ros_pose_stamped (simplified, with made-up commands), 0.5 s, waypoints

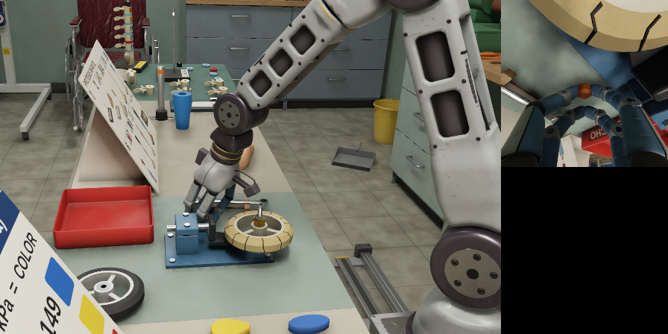R 703 -345 21, 25 -21 -95, 67 74 1, 12, tips 18 -13 144, 18 14 146, -18 4 144, -18 -4 145. Camera 805 630 551, -18 -90 -39, -98 18 4
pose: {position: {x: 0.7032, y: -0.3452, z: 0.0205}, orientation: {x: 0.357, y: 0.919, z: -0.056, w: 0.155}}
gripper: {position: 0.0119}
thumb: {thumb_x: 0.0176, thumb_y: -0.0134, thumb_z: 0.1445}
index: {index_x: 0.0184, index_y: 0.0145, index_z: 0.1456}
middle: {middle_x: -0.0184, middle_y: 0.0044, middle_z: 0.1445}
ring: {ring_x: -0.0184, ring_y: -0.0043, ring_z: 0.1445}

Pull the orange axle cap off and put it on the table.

pose: {position: {x: 0.7031, y: -0.3452, z: 0.0209}, orientation: {x: 0.357, y: 0.919, z: -0.056, w: 0.155}}
gripper: {position: 0.0165}
thumb: {thumb_x: 0.0173, thumb_y: -0.0166, thumb_z: 0.1442}
index: {index_x: 0.0184, index_y: 0.0173, index_z: 0.1456}
middle: {middle_x: -0.0184, middle_y: 0.0071, middle_z: 0.1444}
ring: {ring_x: -0.0184, ring_y: -0.0070, ring_z: 0.1444}
